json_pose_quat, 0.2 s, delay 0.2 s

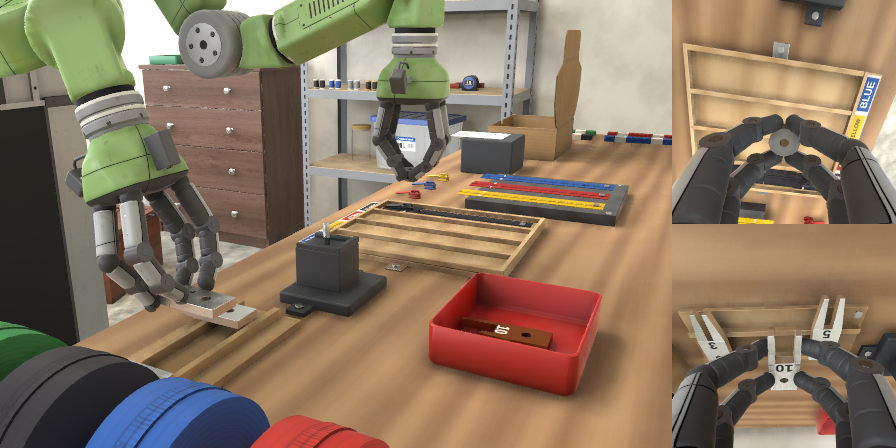R 387 -154 69, 36 0 -93, 0 100 0, 23, tips 19 -19 147, 18 21 146, -18 17 147, -18 -17 147. L 461 233 113, 0 0 -100, -99 -12 0, 1, tips 19 8 146, 18 -9 146, -18 -8 146, -18 8 146. Base. Camera 779 -559 289, -46 84 -29, 88 48 -1
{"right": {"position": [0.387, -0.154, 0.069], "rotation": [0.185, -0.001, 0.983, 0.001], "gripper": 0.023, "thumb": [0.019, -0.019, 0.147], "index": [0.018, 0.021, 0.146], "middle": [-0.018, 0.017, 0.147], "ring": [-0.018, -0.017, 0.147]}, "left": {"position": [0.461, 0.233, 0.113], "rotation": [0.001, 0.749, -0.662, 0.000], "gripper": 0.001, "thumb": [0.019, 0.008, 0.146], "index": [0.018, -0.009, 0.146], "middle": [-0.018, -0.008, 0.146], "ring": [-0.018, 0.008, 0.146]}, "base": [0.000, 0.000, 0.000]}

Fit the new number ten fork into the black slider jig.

{"right": {"position": [0.400, -0.073, 0.100], "rotation": [0.184, -0.001, 0.983, 0.001], "gripper": 0.009, "thumb": [0.019, 0.011, 0.132], "index": [0.018, -0.020, 0.124], "middle": [-0.018, -0.022, 0.123], "ring": [-0.018, 0.021, 0.124]}, "left": {"gripper": 0.000, "thumb": [0.018, 0.008, 0.146], "index": [0.018, -0.008, 0.145], "ring": [-0.018, 0.008, 0.145]}}
